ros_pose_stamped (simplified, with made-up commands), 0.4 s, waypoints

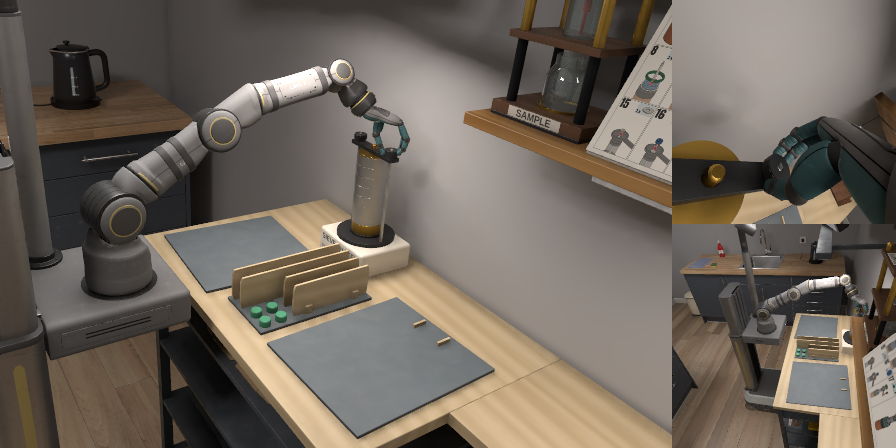R 694 -71 1169, 14 -14 -98, 71 -67 20, 24, tips 10 20 104, 20 56 105, 4 57 105. Base. Camera -255 -1155 1663, 54 72 -44, 82 -56 8
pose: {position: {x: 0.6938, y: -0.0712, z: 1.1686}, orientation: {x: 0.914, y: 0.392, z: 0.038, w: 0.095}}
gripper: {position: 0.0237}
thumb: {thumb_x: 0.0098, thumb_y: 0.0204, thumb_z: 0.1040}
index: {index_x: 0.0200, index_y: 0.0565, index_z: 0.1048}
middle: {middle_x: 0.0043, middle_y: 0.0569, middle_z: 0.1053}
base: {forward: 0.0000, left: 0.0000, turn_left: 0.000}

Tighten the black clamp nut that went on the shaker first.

pose: {position: {x: 0.6944, y: -0.0715, z: 1.1692}, orientation: {x: 0.897, y: 0.429, z: 0.037, w: 0.097}}
gripper: {position: 0.0115}
thumb: {thumb_x: 0.0100, thumb_y: 0.0192, thumb_z: 0.1040}
index: {index_x: 0.0200, index_y: 0.0575, index_z: 0.1048}
middle: {middle_x: 0.0043, middle_y: 0.0579, middle_z: 0.1053}
base: {forward: 0.0005, left: 0.0000, turn_left: 0.000}
